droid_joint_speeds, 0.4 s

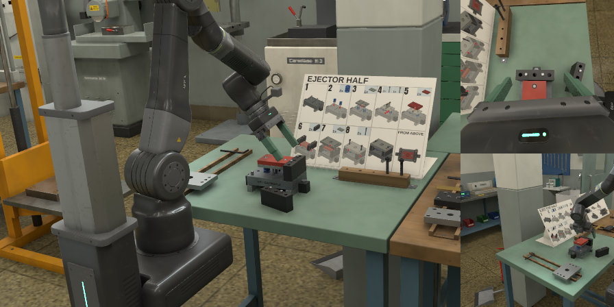R joints 8 24 100 136 -54 101, 455 -135 126, 8 -58 -81, -99 -13 -1, 110. Torso joints 456. Base. Camera -932 -913 652, 78 54 -31, 55 -83 -8

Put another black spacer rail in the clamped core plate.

[-0.01, -0.37, 0.65, -1.01, 0.84, 0.09, 0.00, 0.000, 0.000, 0.000, 0.000]
